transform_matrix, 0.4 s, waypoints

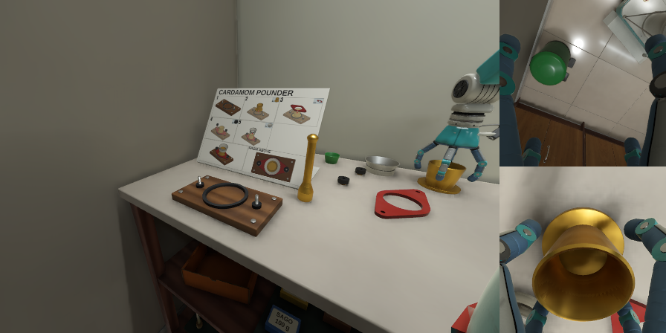R 166 -788 50, 0 0 -100, 0 100 0, 95, tips 0 -54 123, 54 0 124, 0 54 124, -54 0 124. L 353 319 320, 0 0 -100, 0 -100 0, 126, tips 0 73 123, 73 0 123, 0 -73 123, -73 0 123. Base. Head -40 23. Camera 147 -59 264, 71 -59 -39, -64 -77 0
right matrix: -1.000 0.003 -0.005 0.166 0.003 1.000 0.000 -0.788 0.005 0.000 -1.000 0.050; gripper: 0.095; thumb: 0.000 -0.054 0.123; index: 0.054 0.000 0.124; middle: 0.000 0.054 0.124; ring: -0.054 0.000 0.124
left matrix: 1.000 0.000 0.003 0.353 0.000 -1.000 0.003 0.319 0.003 -0.003 -1.000 0.320; gripper: 0.126; thumb: 0.000 0.073 0.123; index: 0.073 0.000 0.123; middle: 0.000 -0.073 0.123; ring: -0.073 0.000 0.123
base: 0.000 0.000 0.000
head: -0.696 0.396

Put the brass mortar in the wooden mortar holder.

right matrix: -1.000 0.003 -0.005 0.166 0.003 1.000 0.000 -0.788 0.005 0.000 -1.000 0.052
